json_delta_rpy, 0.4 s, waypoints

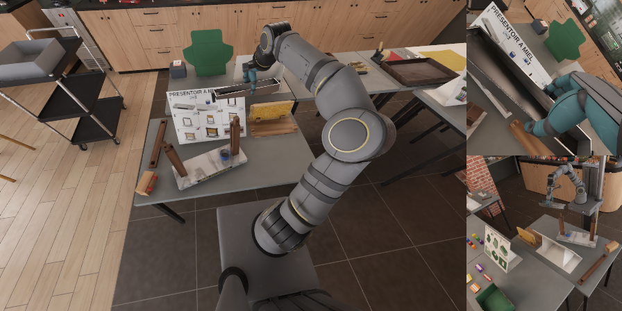R 546 0 406, -7 0 -100, 98 17 -7, 43, tips 13 11 105, 18 66 105, 3 66 105. Base. Camera 9 148 770, 54 -8 -84, -15 -99 0

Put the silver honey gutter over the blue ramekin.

{"arm": {"position": {"x": -67.1, "y": 150.9, "z": -21.2}, "rotation": {"roll": 0.4, "pitch": 3.2, "yaw": 6.6}, "grip": 0.35, "thumb": {"thumb_x": 0.9, "thumb_y": 18.9, "thumb_z": -3.0}, "index": {"index_x": -0.3, "index_y": -11.5, "index_z": -1.6}, "middle": {"middle_x": 0.2, "middle_y": -7.4, "middle_z": -1.6}}, "base": {"forward": -0.1, "left": -0.1, "turn_left": 0.0}}
